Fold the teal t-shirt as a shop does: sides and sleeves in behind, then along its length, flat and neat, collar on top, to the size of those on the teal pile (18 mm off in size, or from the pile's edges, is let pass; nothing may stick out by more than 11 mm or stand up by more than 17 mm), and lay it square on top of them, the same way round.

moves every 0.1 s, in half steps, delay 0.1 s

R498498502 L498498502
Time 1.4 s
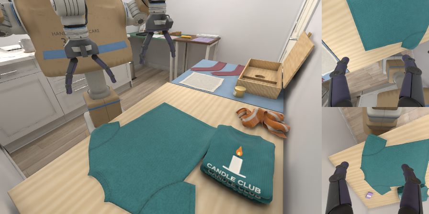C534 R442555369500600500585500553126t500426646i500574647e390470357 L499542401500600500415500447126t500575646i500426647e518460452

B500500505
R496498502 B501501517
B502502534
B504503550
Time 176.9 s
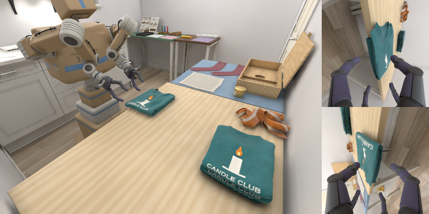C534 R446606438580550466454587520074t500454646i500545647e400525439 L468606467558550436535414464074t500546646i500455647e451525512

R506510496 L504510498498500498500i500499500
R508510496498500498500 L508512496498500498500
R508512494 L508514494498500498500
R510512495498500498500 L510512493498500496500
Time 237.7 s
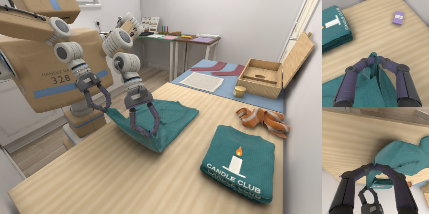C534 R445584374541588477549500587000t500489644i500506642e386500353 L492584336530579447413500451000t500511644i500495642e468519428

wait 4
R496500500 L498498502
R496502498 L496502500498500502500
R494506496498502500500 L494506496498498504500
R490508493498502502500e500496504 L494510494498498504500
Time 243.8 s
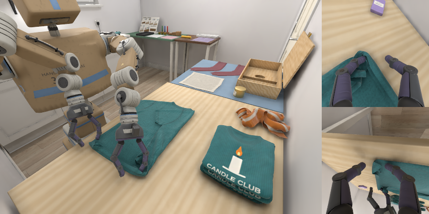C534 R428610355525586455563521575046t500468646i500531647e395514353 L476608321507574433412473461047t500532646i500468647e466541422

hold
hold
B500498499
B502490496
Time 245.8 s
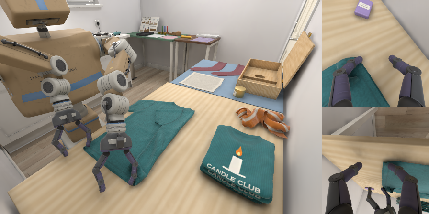C534 R421609345524586454565521573064t500459646i500540647e387511346 L467606310505574433411473464068t500543646i500459647e461539411

R498482502e490478507 L500466508500494502500
R498480502498496500500e488476507 L502464508500490504500
R498478502498492502500e488478507 L503466510500486506500
R498478500496488502500 L507468514500482508500
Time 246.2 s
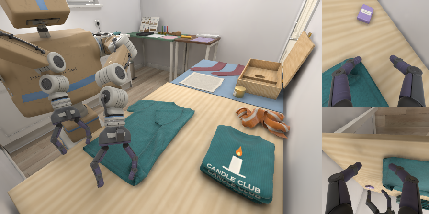C534 R421605345525585454563522574066t500458646i500541647e384506348 L468600310507574433413471459069t500544646i500458647e462535413

R498482502496486504500 L509474523499478510500
R500486502494482504500 L512480533499476512500
R502486502492478504500 L517480545499474512500
R506488500492476504500 L521480557499474512500
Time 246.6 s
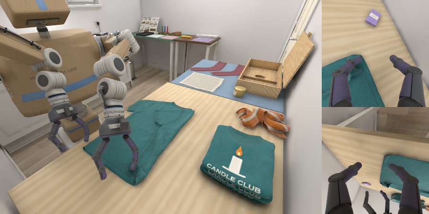C534 R421602345528584454554526580066t500458646i500541647e383503348 L470595315512574434424464446069t500544646i500458647e468531417

R508488498492474504500 L524480568501474512500
R514490497490474505500 L525484576501474512500
R518490497490474505500 L527484578501474512500
R524490497492476504500 L527486582499474512500
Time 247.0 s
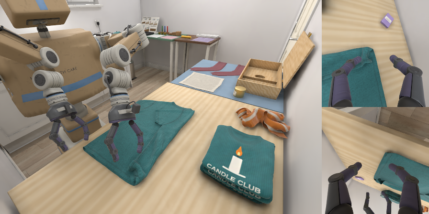C534 R424600344534582454537533587066t500458646i500541647e382502348 L476592329518575436438458433069t500544646i500458647e478526427

R526490496492474504500 L525488584501472514500
R528492496492474504500 L521490579501474512500
R530492494492474504500 L518490575501474512500
R533494492492474504500 L512494571501474512500
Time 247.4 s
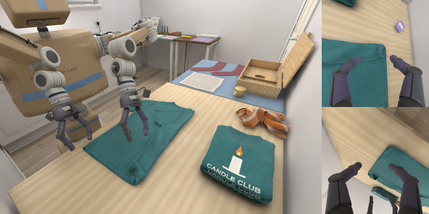C534 R430599343540581456520539590066t500458646i500541647e381503345 L481590346523576440456453424069t500544646i500458647e486524439

R533494492492474504500 L506496562501472514500
R533494492492476504500 L501498554501472512500
R533496492492474504500 L495498550501474512500
R537498490490474503500 L493500548501474512500
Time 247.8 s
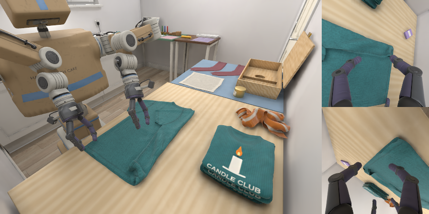C534 R437598342545580459502545589066t500458646i500541647e381504343 L483589359527578444476449417069t500544646i500458647e489523444

R541498486490474503500 L493500546501474512500
R545498485492474504500 L493500544501474512500e497480510
R549498483492474504500 L493502544501474512500e493470512
R553496483492474504500 L493502546501472512500e491468511
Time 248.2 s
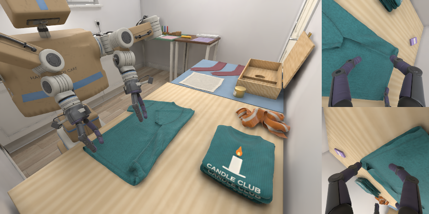C534 R447599339549579463484550585066t500458646i500541647e381507340 L482590368530581449497448415069t500544646i500458647e488519447

R557498481492474504500 L491504546501472512500e491472510
R557498481492474504500 L491504544501474512500e495480510
R553498481492474504500 L491506542501474512500e496482508
R549500483492474504500e511528489 L489506541499472512500e494480508
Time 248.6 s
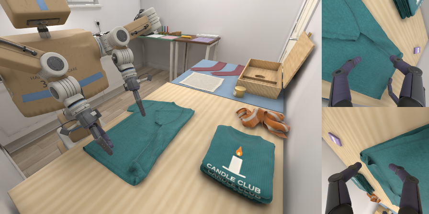C534 R459599335553578468467554577066t500458646i500541647e383511339 L481591378532584456518449416069t500544646i500458647e487513449

R543500485492474502500e509534483 L487506541499474512500e494484506
R535500486490474501500e505530484 L486508539501474512500e498492504
R529500488490474503500e505526486 L486510537501474512500e496490504
R523506489492474504500e503530482 L486512537501474512500e492484502
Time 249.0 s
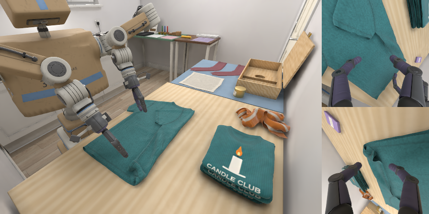C534 R469599332556578473452558566066t500458646i500541647e384516336 L479594386532586461538451422069t500544646i500458647e486510451

R519510491492474504500e501532480 L484512535499474512500e494488502
R512512493492476504500 L482512531499474512500
R510512495492478504500 L484510527501478510500
R506510496494482502500 L487508523501482510500
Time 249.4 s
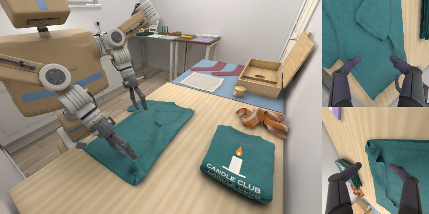C534 R473602330558578478439559552066t500458646i500541647e384521333 L476597393532589467556454431069t500544646i500458647e485508451

R502506498496486502500e501518490 L489508517500486508500
R500504500496490502500 L491506511500490504500
R498502500498494500500 L494502506502494502500
L496498504
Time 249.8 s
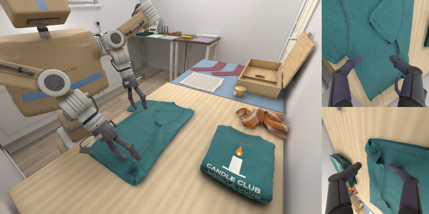C534 R474604329559579481433560544066t500458646i500541647e384523332 L475599397530590470564457436069t500544646i500458647e485509450

hold
Re500510496
hold
R498498500
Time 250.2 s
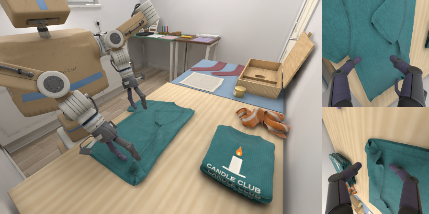C534 R474604329559579482433560544066t500458646i500541647e384524331 L475599397530591471565458437069t500544646i500458647e485509450

hold
hold
L496498500
hold
hold
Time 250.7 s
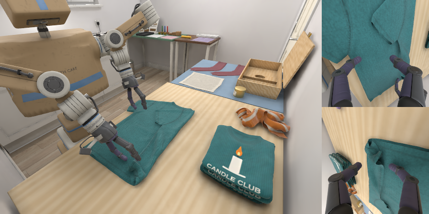C534 R474604329559579482433560544066t500458646i500541647e384524331 L475599397530591471565458437069t500544646i500458647e485509450

hold
R500498500
R502498498
R506500496500498500500
R510502495498498498500
R512502493
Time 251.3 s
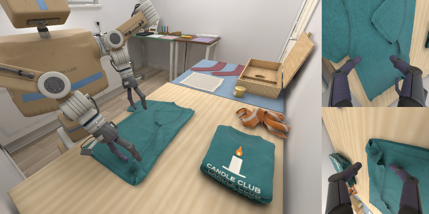C534 R475604329559579482433560544066t500458646i500541647e385525332 L475599397530591471565458437069t500544646i500458647e485509450

R515500491498500496500
R515498489
R515498489498500496500
R515498489496500496500
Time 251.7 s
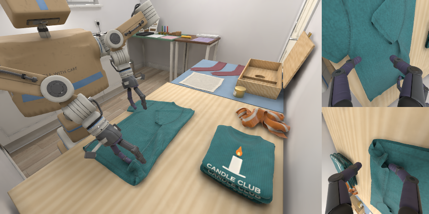C534 R479605326561577481434562543066t500458646i500541647e386527333 L475599397530591471565458437069t500544646i500458647e485509450

R515496489496500496500
R513494491498500496500
R511496491498500496500
R509498490e506520500
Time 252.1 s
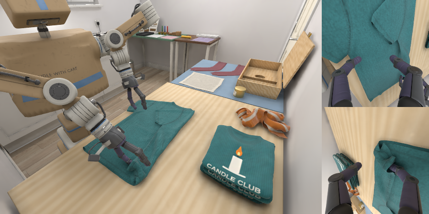C534 R483605324563575480436565542066t500458646i500541647e387529334 L475599397530591471565458437069t500544646i500458647e485509450

R504498492e504520498
R496496492498502500500e502510500
R489496489496504502500e504504502
R485496487494508504500 L498496500
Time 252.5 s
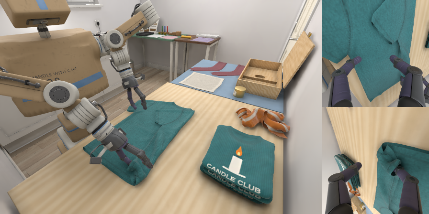C534 R483605322563575478436565541066t500458646i500541647e387531333 L475599397530591471565458436069t500544646i500458647e485509450

R481496487492508504500
R479496487490508505500
R479496485492508506500
R481496487492508506500
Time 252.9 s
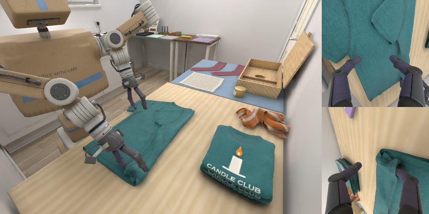C534 R480605319559575471437566541066t500458646i500541647e388529334 L475599397530591471565458437069t500544646i500458647e485509450

R481498487492508506500
R481498487494508506500
R481496487494508506500
R481496489494508506500e508510504
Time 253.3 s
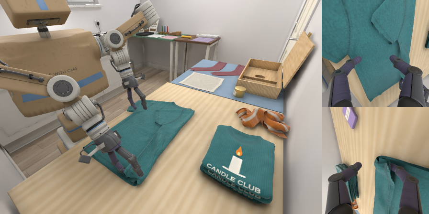C534 R476605316554576464436565541066t500458646i500541647e388528335 L475599397530591471565458437069t500544646i500458647e485509450

R481496489494508506500e506512502
R483498489494508506500
R485496491496506506500
R484492495496504506500
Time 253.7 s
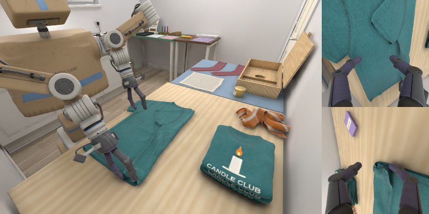C534 R473605313549576457436564542066t500458646i500541647e389529336 L475599397530591471565458437069t500544646i500458647e485509450

R484488497498504506500
R484484501
R486480503500502504500
R488480503500502504500
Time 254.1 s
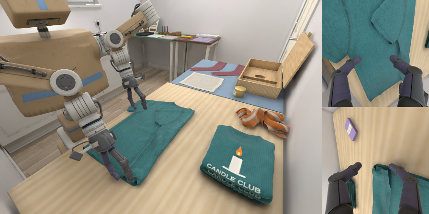C534 R470603312545577455435563542066t500458646i500541647e389527337 L475599397530591471565458437069t500544646i500458647e485509450

R492486504
hold
hold
hold
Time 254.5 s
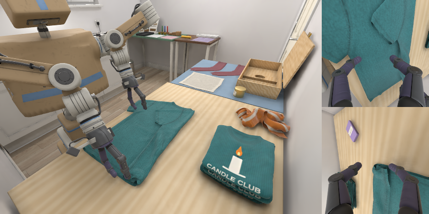C534 R469601313544578455434562543066t500458646i500541647e389526337 L475599397530591471565458437069t500544646i500458647e485509450

B496500503
B484501513
R496494504500500500500 B468503526
B455504537
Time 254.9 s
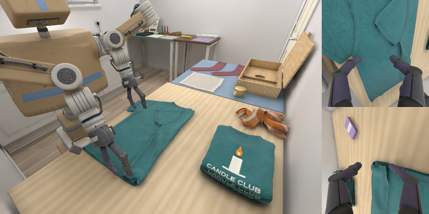C534 R470601321545578457432561541066t500458646i500541647e388525342 L472599404531591472567458439069t500544646i500458647e479508459

B449504541
B452503539
L500500496500500500500 B462503531
R500504492 B478502519
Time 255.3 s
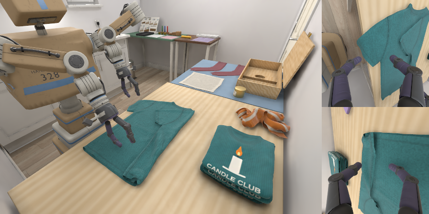C534 R467600348550578462428562533066t500458646i500541647e384526359 L460599431534590475573457447069t500544646i500458647e463509485

hold
hold
hold
hold
